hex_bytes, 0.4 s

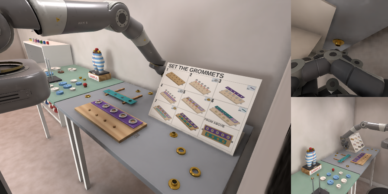R 243 394 834, 61 71 -34, 39 10 92, 0, tips 0 -22 168, 30 -49 56, 0 -9 177, -30 -50 54. Camera 435, 1 41 91, 100 -1 0

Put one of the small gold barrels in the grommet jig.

824806826800800800FFF8007FE801800800800800800800800800800
